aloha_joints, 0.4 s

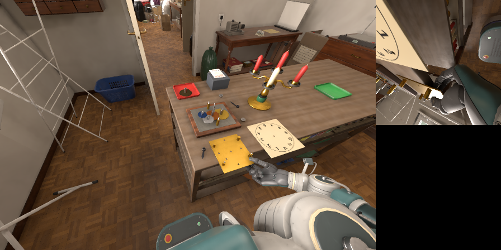R joints 91 135 -137 116 -19 43 -123, 243 -351 852, 76 61 23, 18 15 -97, 18, tips 15 30 124, 24 63 125, 6 63 125, -10 40 66, -22 39 59. Torso joints 640. Base. Head -20 50. Camera 121 -31 1357, 60 -22 -77, -34 -94 0
[1.595, 2.350, -2.385, 2.031, -0.332, 0.748, -2.141, 0.18, 0.015, 0.030, 0.124, 0.024, 0.063, 0.125, 0.006, 0.063, 0.125, -0.010, 0.040, 0.066, -0.022, 0.039, 0.059, 0.640, 0.000, 0.000, 0.000, -0.348, 0.874]

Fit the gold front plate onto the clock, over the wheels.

[1.593, 2.348, -2.383, 2.035, -0.333, 0.744, -2.137, 0.10, 0.015, 0.035, 0.124, 0.024, 0.059, 0.125, 0.006, 0.058, 0.125, -0.009, 0.040, 0.066, -0.021, 0.040, 0.059, 0.640, 0.000, 0.000, 0.000, -0.347, 0.873]
